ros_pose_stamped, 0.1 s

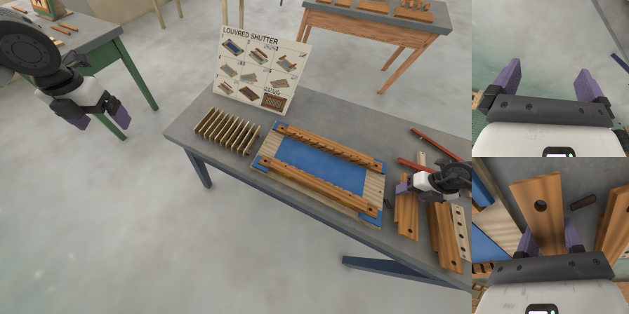R 379 -629 26, 0 0 -100, -50 -86 0, 43. L 500 323 290, 0 0 -100, 0 -100 0, 94. Base. Head -1 61. Camera 226 -1 587, 49 -1 -87, -2 -100 0
right_pose: {position: {x: 0.3793, y: -0.6290, z: 0.0258}, orientation: {x: 0.965, y: -0.261, z: 0.001, w: 0.000}}
right_gripper: {position: 0.0432}
left_pose: {position: {x: 0.5003, y: 0.3234, z: 0.2897}, orientation: {x: 1.000, y: 0.001, z: -0.001, w: 0.000}}
left_gripper: {position: 0.0940}
base: {forward: 0.0000, left: 0.0000, turn_left: 0.000}
head: {pan: -0.017, tilt: 1.059}

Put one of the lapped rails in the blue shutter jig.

right_pose: {position: {x: 0.3987, y: -0.6071, z: 0.0462}, orientation: {x: 0.966, y: -0.258, z: 0.007, w: 0.001}}
right_gripper: {position: 0.0319}
left_pose: {position: {x: 0.5007, y: 0.3233, z: 0.2899}, orientation: {x: 1.000, y: 0.001, z: -0.001, w: 0.000}}
base: {forward: 0.0001, left: -0.0001, turn_left: 0.000}
